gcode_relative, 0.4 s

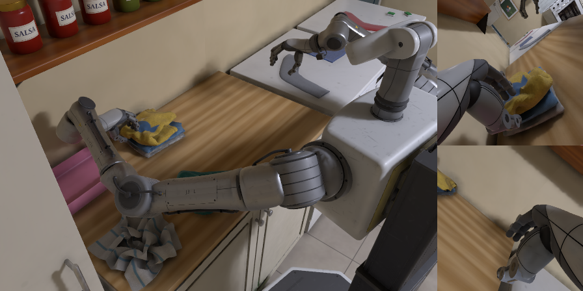R 604 -282 192, 32 13 -94, 87 35 34, 59, tips 12 13 134, 25 88 135, 6 89 136, -12 89 131. L 744 316 87, 14 -40 -91, -20 88 -42, 36, tips 14 -25 134, 25 -77 135, 7 -77 135, -11 -78 131. Base. Camera -223 695 915, 58 -47 -67, -63 -78 0

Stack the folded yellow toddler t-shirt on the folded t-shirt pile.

T2 G91 G1 X-4.5 Y6.3 Z13.2 A3.5 B1.2 C3.0 S44.4
T2 M100 (thumb) -0.5 2.9 0.0
T2 M100 (index) 0.0 -3.2 0.0
T2 M100 (middle) 0.0 -3.2 0.0
T2 M100 (ring) 0.0 -3.2 0.1
